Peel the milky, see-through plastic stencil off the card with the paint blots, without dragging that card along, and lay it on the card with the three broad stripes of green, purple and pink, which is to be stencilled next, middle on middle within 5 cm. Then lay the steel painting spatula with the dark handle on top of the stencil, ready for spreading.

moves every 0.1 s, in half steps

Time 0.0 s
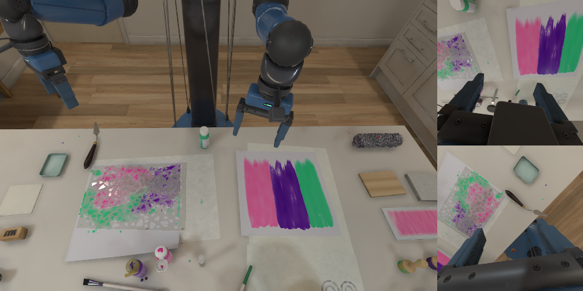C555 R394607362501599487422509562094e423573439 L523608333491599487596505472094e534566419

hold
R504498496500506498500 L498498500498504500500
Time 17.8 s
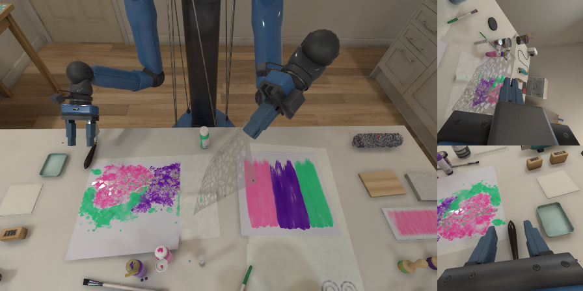C555 R388651354500565424400500500050e429655453 L518590321439549438441420496002e547630398

L598524505
L592530504500500496500
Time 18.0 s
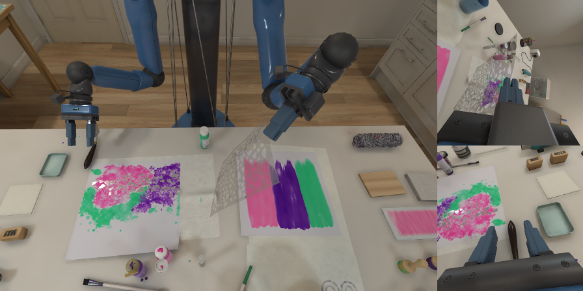C555 R388651354500565424400500500050e429655453 L526592322439550438439421496002e553631400

L586538506
L584546506502500496500
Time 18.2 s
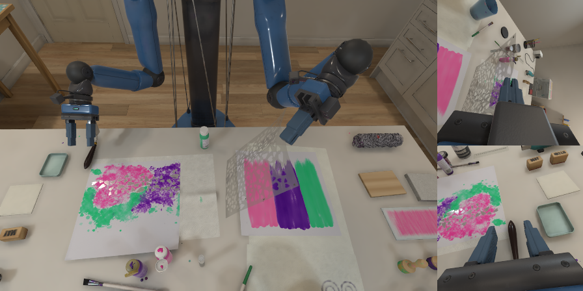C555 R388651354500565424400500500050e429655453 L539597322440550438438421496002e558632403

L580552506
L578554506500498496500
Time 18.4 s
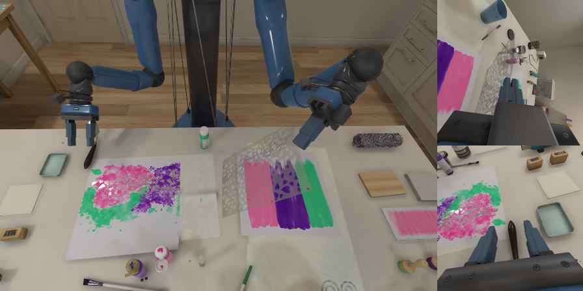C555 R388651354500565424400500500050e429655453 L548602323440552439437422496002e561633406

L574560506500498496500
L570562504500500496500
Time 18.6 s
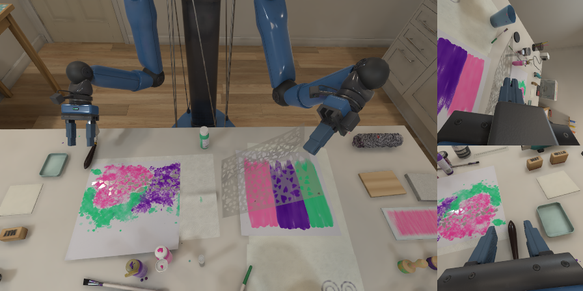C555 R388651354500565424400500500050e429655453 L554607323441552438436423496002e564635409

L566564504500500496500
L562564504502498496500
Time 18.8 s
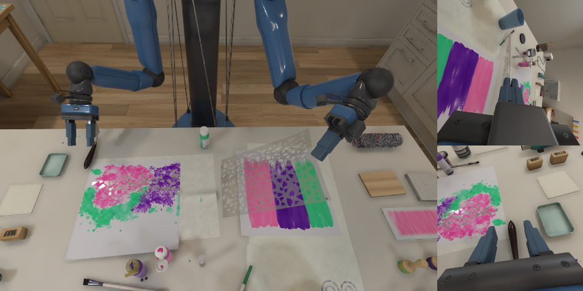C555 R388651354500565424400500500050e429655453 L564616324442553438435424496002e566636413

L558564504502498496500
L556566505500500496500
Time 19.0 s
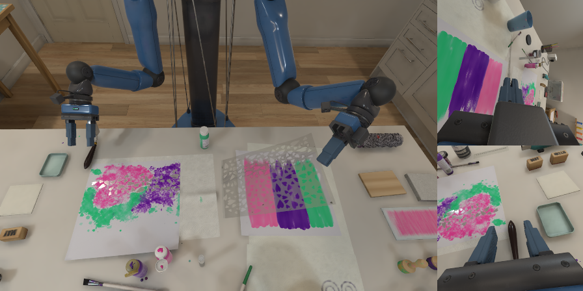C555 R388651354500565424400500500050e429655453 L570624325443554438434425495002e567637415

L552568505500500496500
L548568505500500496500
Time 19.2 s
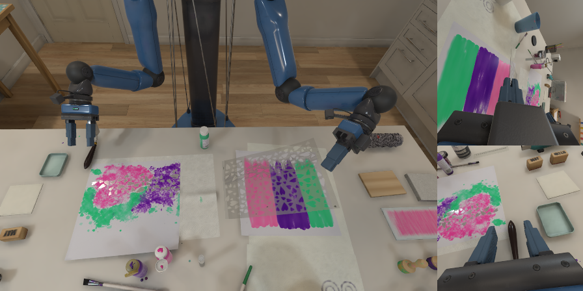C555 R388651354500565424400500500050e429655453 L576631325443555438433426495002e568638417

L540564503
L532558503
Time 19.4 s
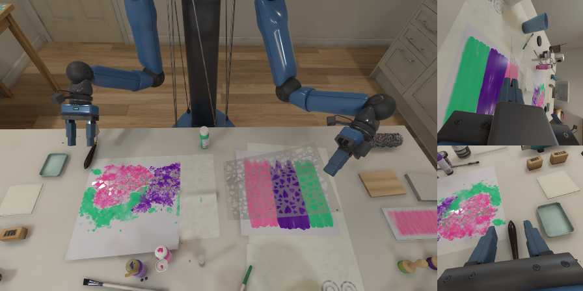C555 R388651354500565424400500500050e429655453 L581639325443555438433426496002e569639419

L530554503502498498500
L528552501
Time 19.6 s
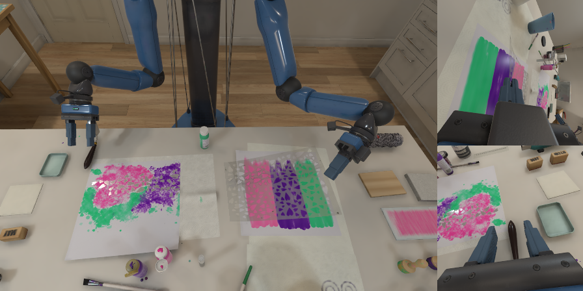C555 R388651354500565424400500500050e429655453 L583643326444555438433426496002e569639420

L524552501
L522554501
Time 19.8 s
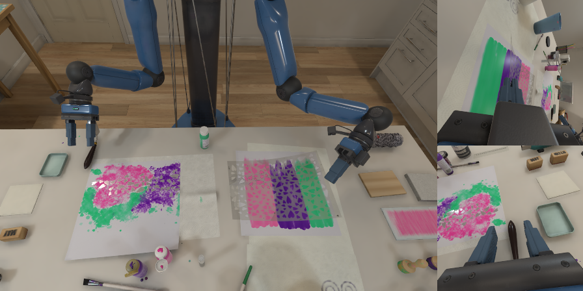C555 R388651354500565424400500500050e429655453 L587651326444556438432426495002e570639421

L520548501
L514538502
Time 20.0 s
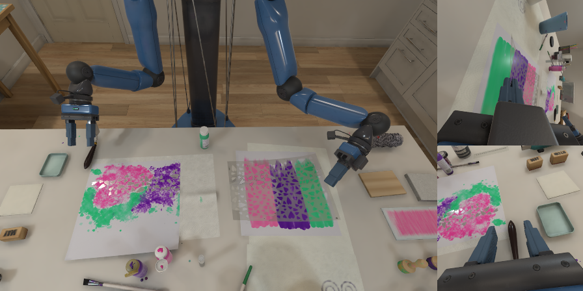C555 R388651354500565424400500500050e429655453 L589656326444556438432426495002e570639421

L508522502
hold
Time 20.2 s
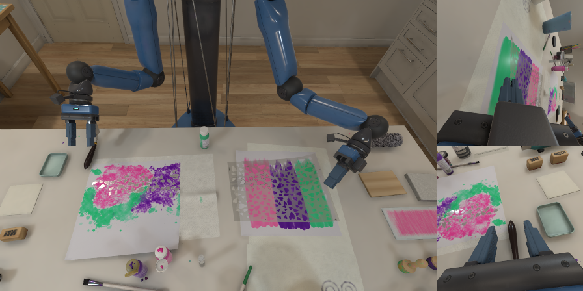C555 R388651354500565424400500500050e429655453 L590659326444556438432427495002e570639421

hold
hold
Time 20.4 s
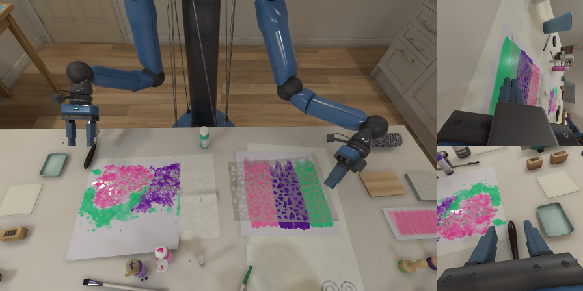C555 R388651354500565424400500500050e429655453 L590659326444556438432427495002e571639421

hold
hold
R500514492500500500496 L500498500500500500538
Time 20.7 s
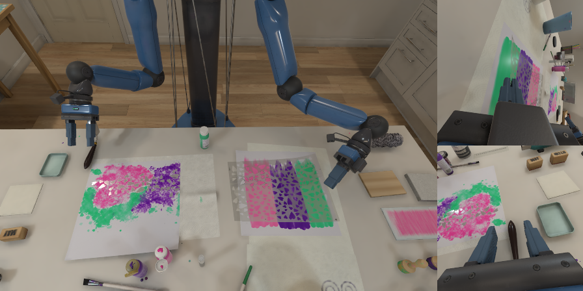C555 R388651354500565424400500500050e429655453 L590659326444556438432427495002e570639421

R500530482
R501540478500498500500
